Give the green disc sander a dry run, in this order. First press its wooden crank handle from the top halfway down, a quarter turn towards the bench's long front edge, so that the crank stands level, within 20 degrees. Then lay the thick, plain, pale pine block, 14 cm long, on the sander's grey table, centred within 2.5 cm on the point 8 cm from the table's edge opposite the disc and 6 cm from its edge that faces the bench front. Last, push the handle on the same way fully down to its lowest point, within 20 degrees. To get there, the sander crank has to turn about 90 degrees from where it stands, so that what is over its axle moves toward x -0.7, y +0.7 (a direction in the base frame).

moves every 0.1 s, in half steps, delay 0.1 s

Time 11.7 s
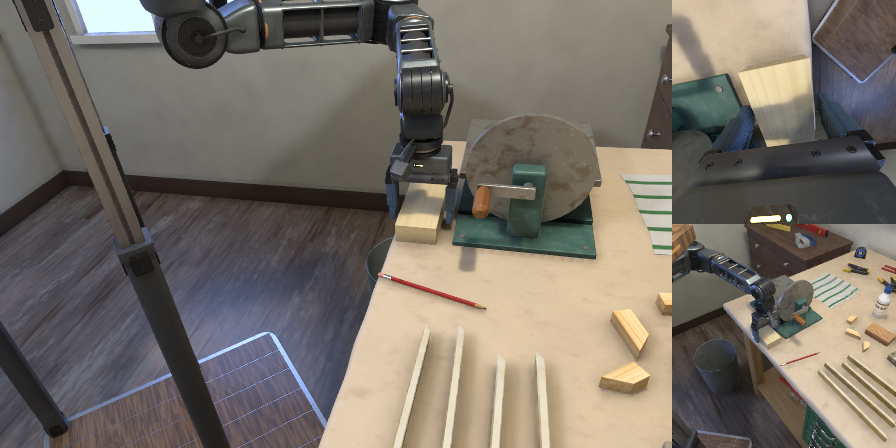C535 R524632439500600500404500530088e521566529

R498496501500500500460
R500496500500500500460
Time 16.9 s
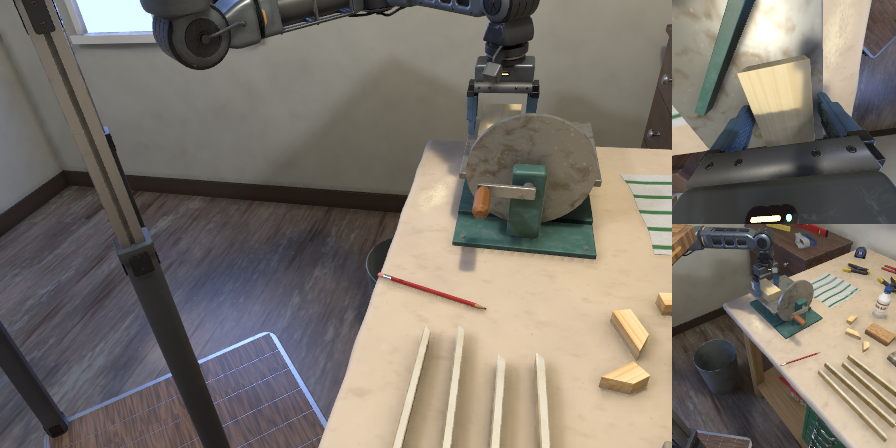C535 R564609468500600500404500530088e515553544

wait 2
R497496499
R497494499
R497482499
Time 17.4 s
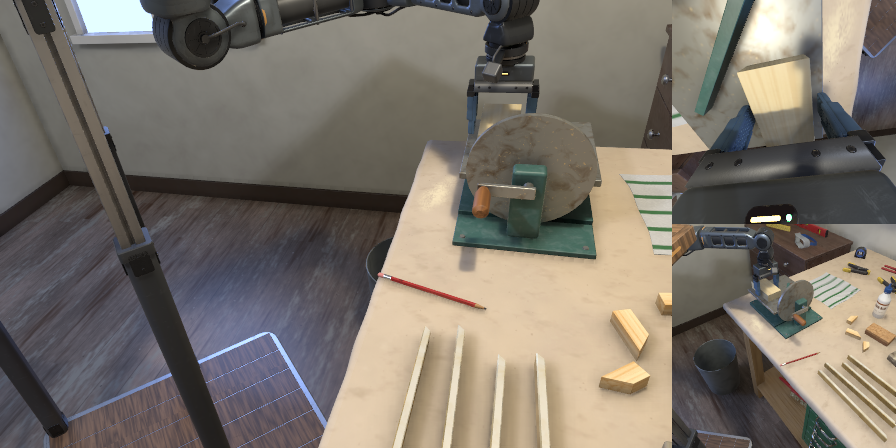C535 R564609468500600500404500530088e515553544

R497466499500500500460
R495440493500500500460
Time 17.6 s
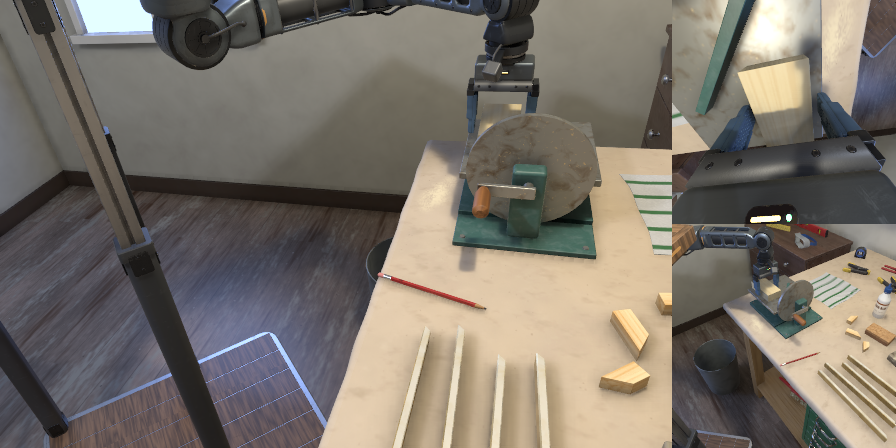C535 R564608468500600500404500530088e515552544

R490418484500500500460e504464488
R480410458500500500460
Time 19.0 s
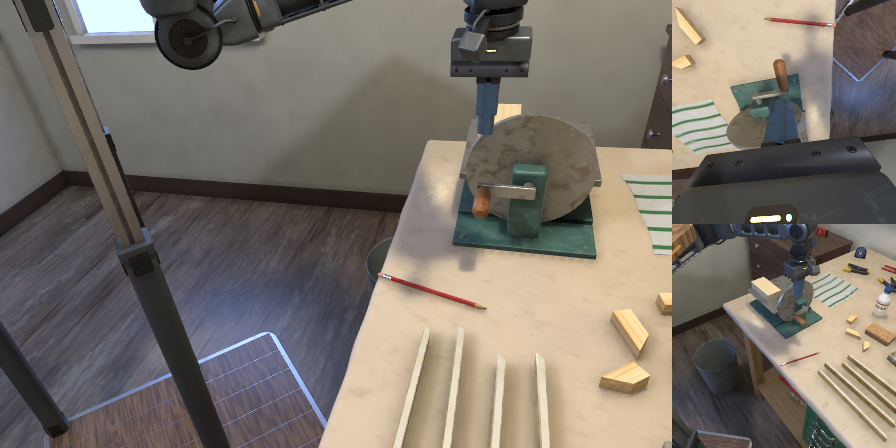C535 R542583412500600500404500529000e525535499

R491584480
R496570495
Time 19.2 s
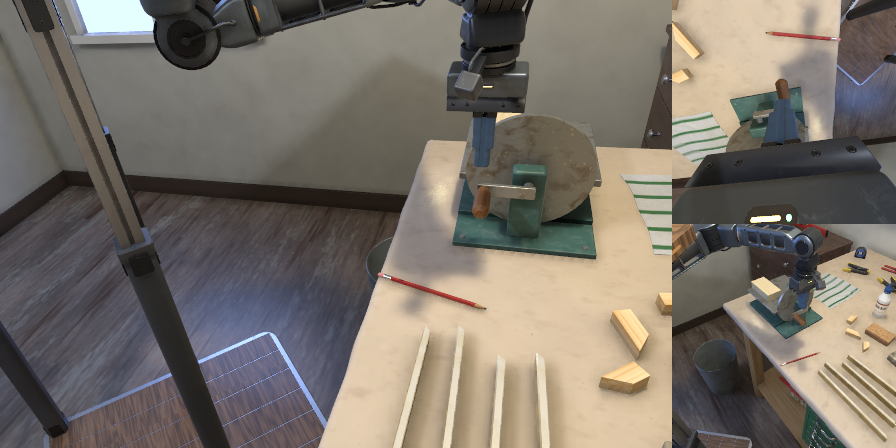C535 R541592407500600500404500529000e526540495

R496550499e504540505
R494540500e503534503
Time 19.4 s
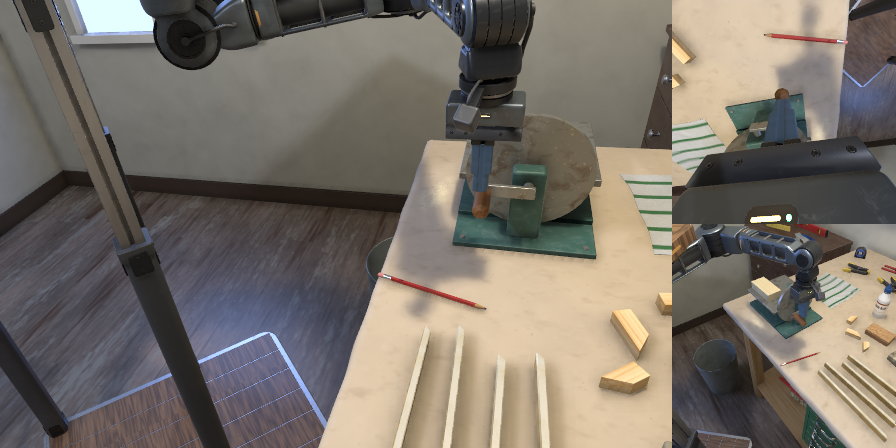C535 R540600406500600500404500529000e527545495

R492540503e502528506
R496546501e501526504
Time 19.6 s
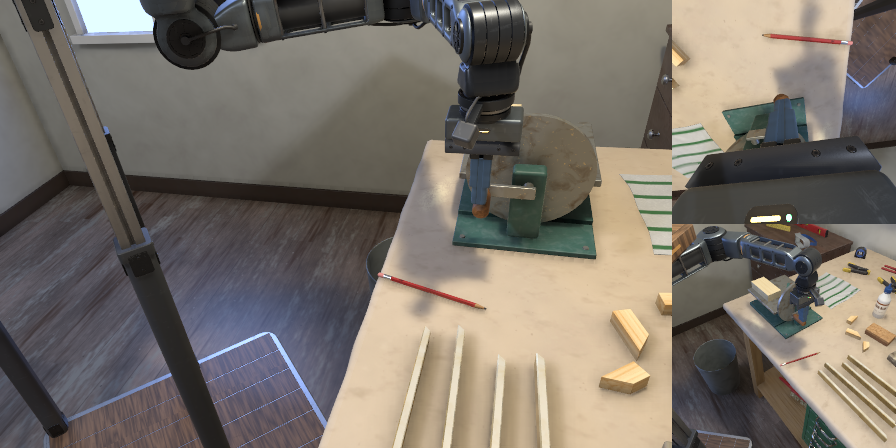C535 R540605406500600500404500529000e527548495

R504552501
R513550495
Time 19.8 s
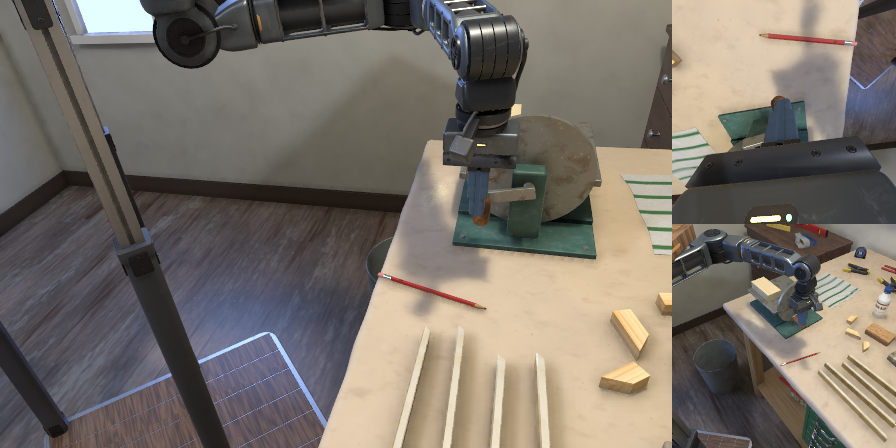C535 R540610406500600500404500529000e527551495

R521548494
R531540491
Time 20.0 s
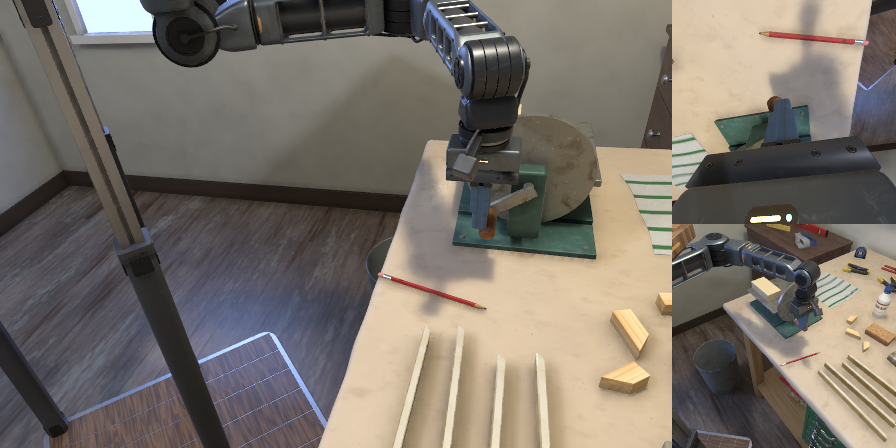C535 R541616405500600500404500529000e527554494

R536534489
R534522489
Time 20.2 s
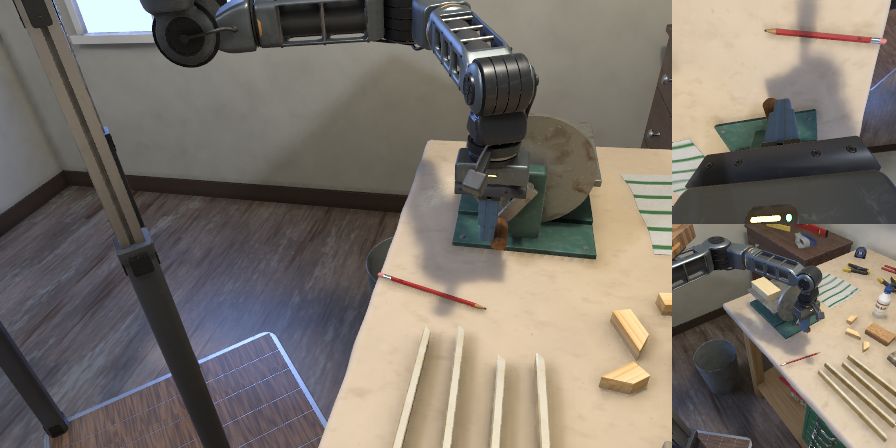C535 R545621404500600500404500529000e527557493

R527512492
R516504496
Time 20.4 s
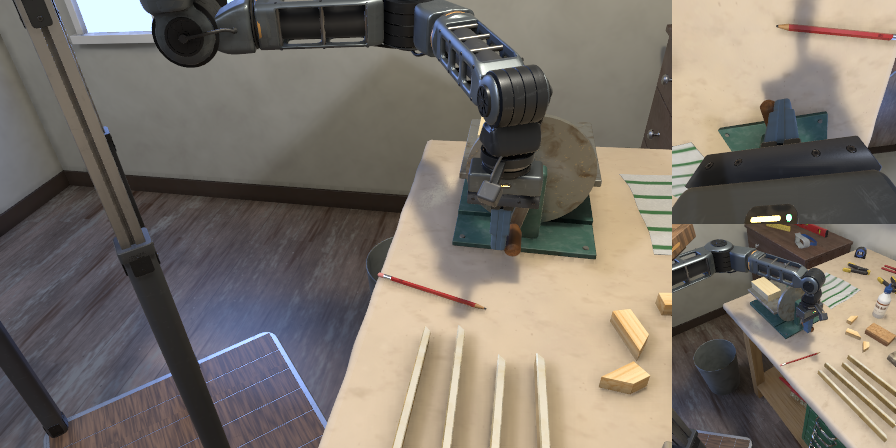C535 R549624403499600500404499529000e527559490

hold
hold
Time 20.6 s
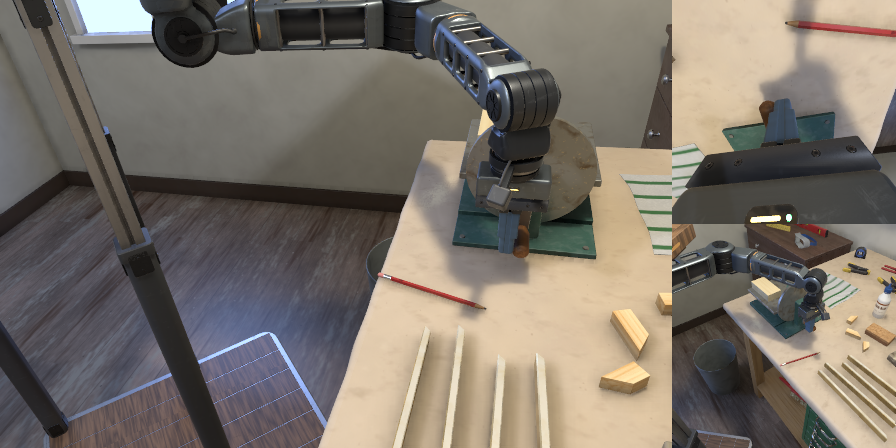C535 R551625403499600500404499529000e527559489

hold
R492486501
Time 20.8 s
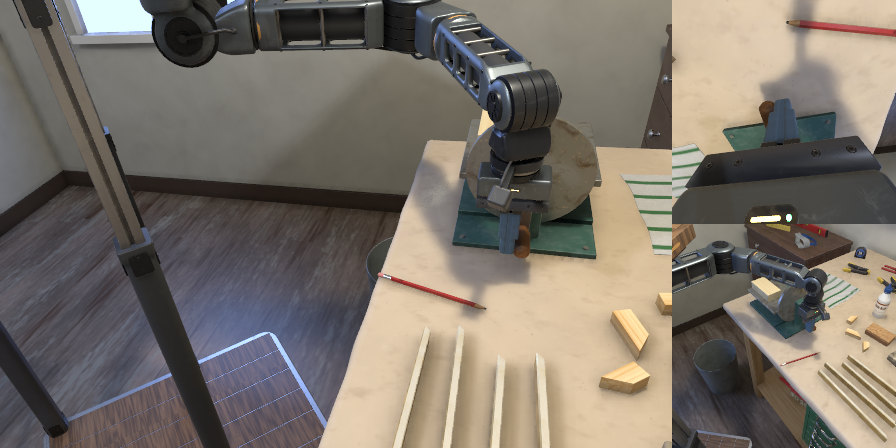C535 R551625402500600500404500529000e527559489

R487474500499500498540
R482454502500500500540
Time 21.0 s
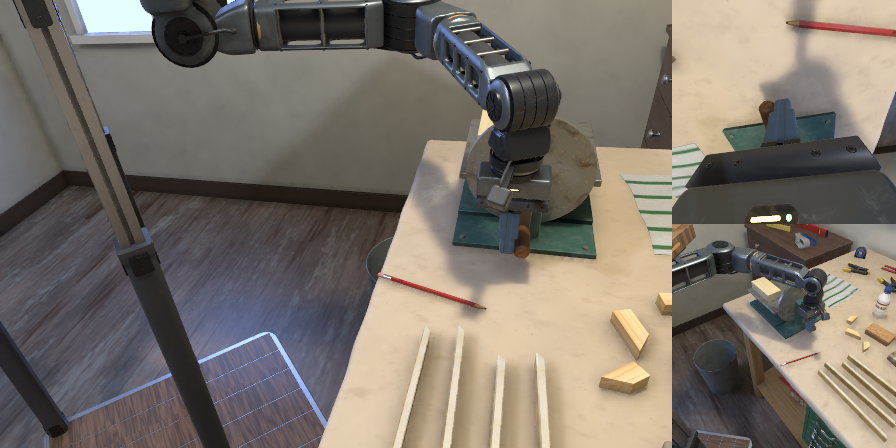C535 R550624403500600500404500529000e527559490

R475436503500500500540
R478416499500500500540
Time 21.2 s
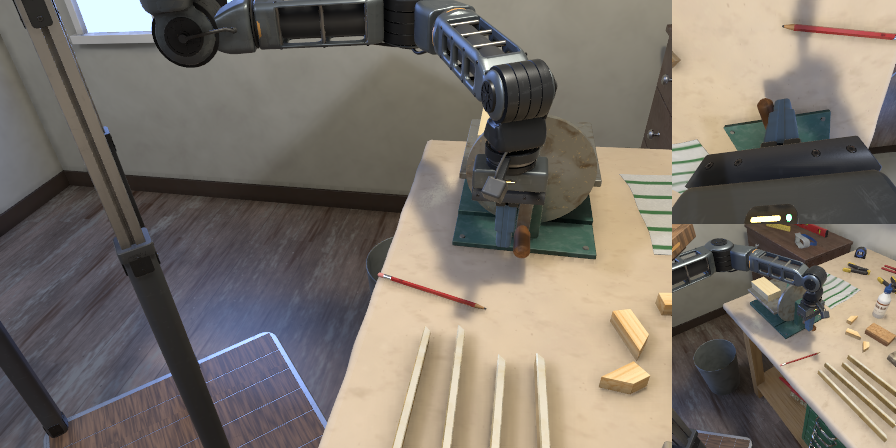C535 R549620403500600500404500529000e527556490

R482402498500500500540
R485396495500500500540
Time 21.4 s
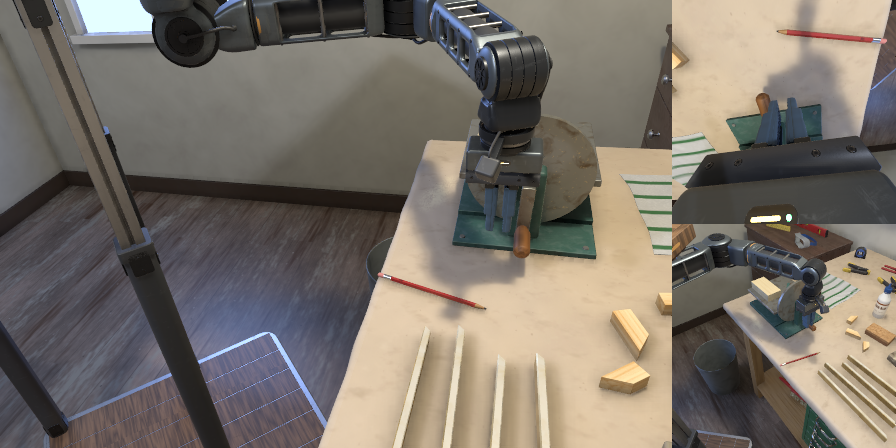C535 R547612403500600500404500529017e527552491

R485400495500500500540
R488408496500500500540
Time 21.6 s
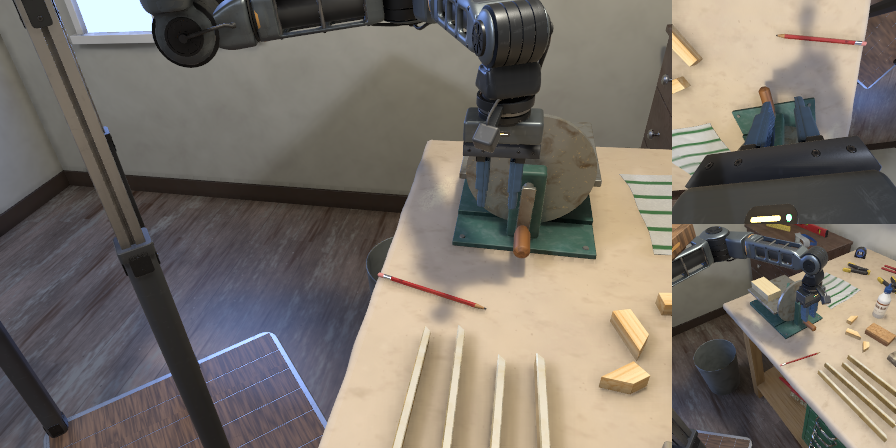C535 R545601402500600500404500529035e527546491

R489422498500500500540
R491444499500500500540
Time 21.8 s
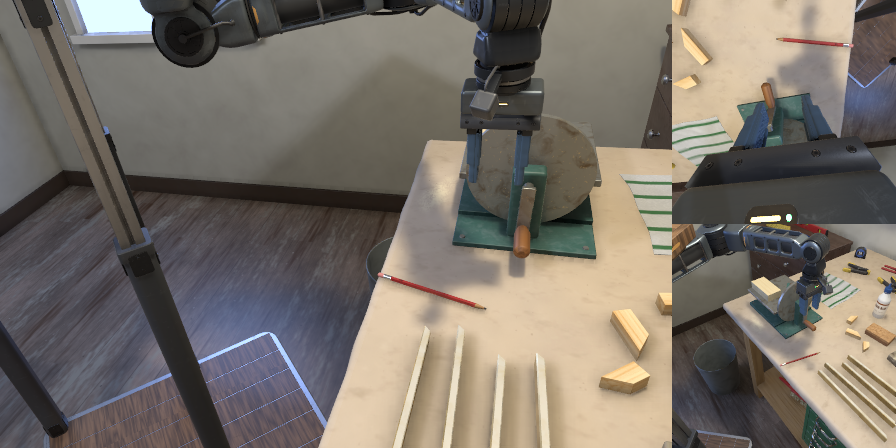C535 R544592402500600500404501529053e526540490

R493464498501500502532
hold
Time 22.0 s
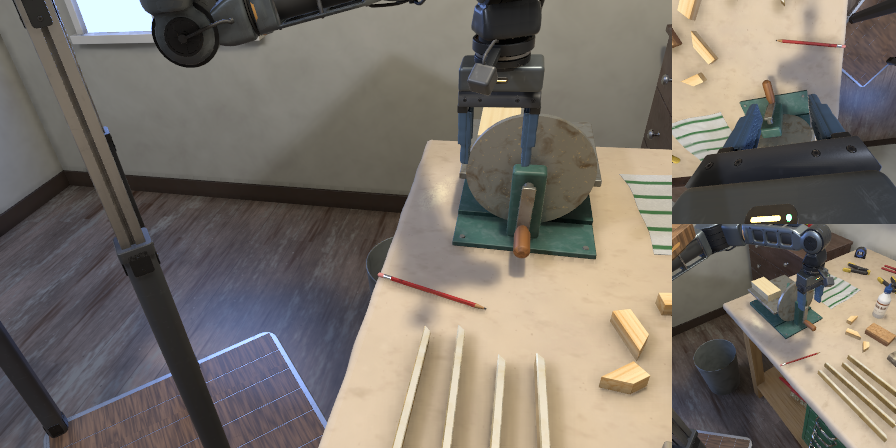C535 R543585402501600500404501529071e526537490

R497492499
hold
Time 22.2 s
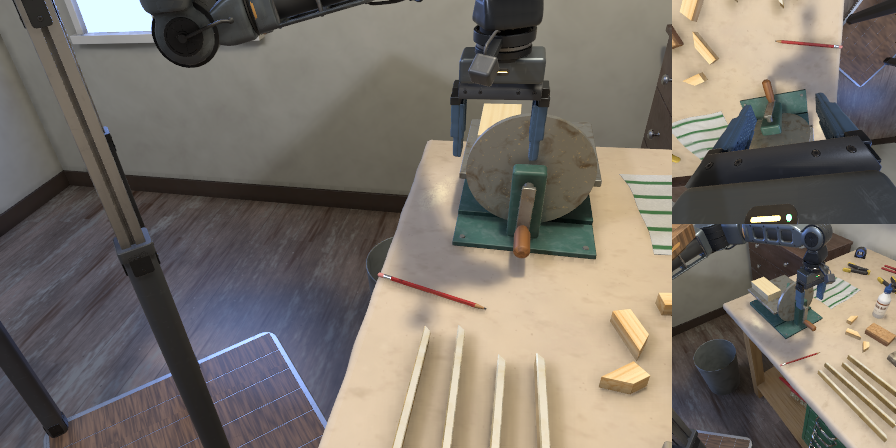C535 R543584402500600500404500529089e525536489

hold
hold
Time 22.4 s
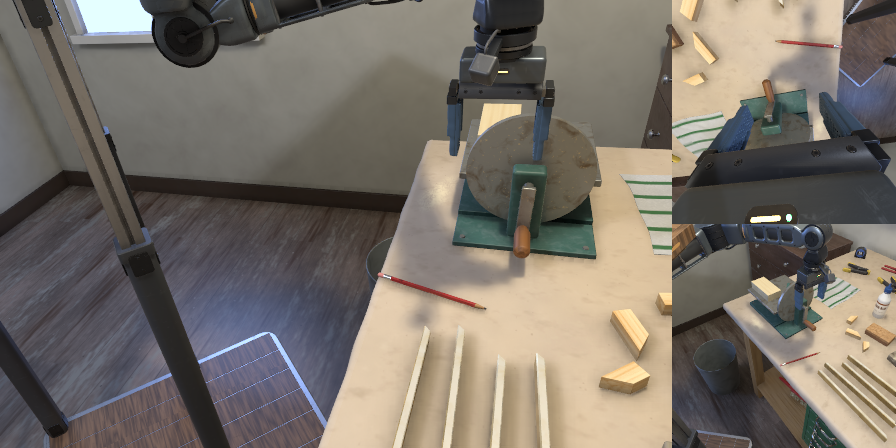C535 R543584402500600500404500529094e525536489

hold
hold
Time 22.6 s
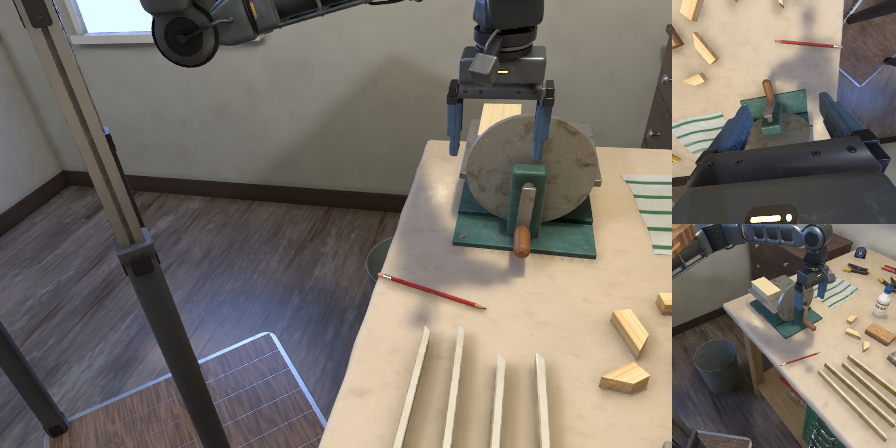C535 R543584402500600500404500529094e525536489

hold
hold
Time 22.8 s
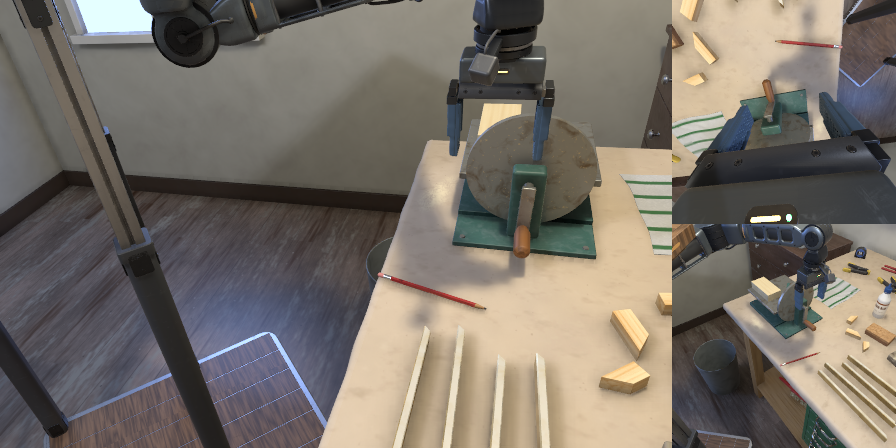C535 R543584401500600500404500529094e525536489

hold
hold
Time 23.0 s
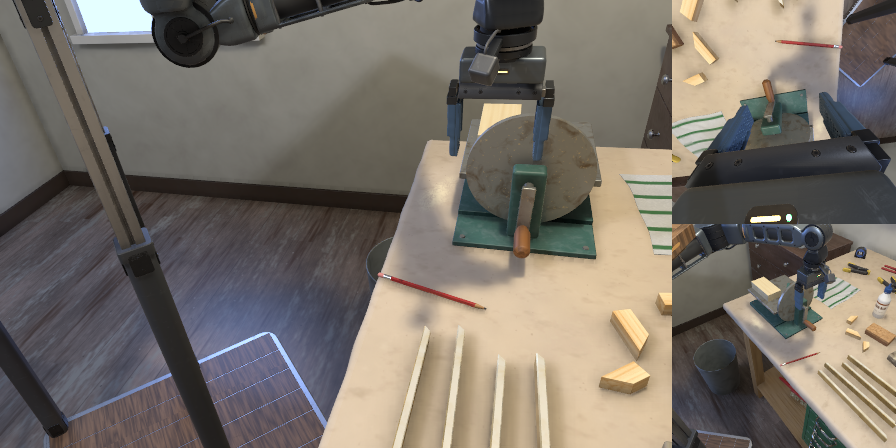C535 R543584401500600500404500529094e525536489

done
